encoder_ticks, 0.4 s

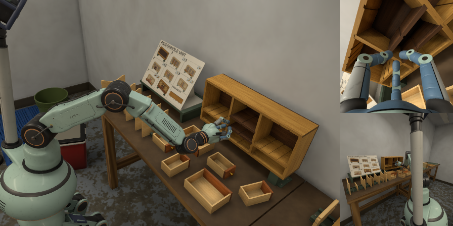R joints 52 48 76 128 60 37, 591 -519 200, 99 -15 -2, -4 -10 -99, 16, tips 0 -17 145, 14 8 145, -13 8 145. Torso joints 230. Base. Camera -344 -969 943, 62 54 -57, 68 -73 6
2643,2597,2917,3499,2727,2463,16,0,-17,145,14,8,145,-13,8,145,230,0,0,2048

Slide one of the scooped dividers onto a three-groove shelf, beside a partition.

2670,2503,2964,3193,2720,2524,22,0,-19,146,16,10,146,-17,9,146,230,0,0,2048
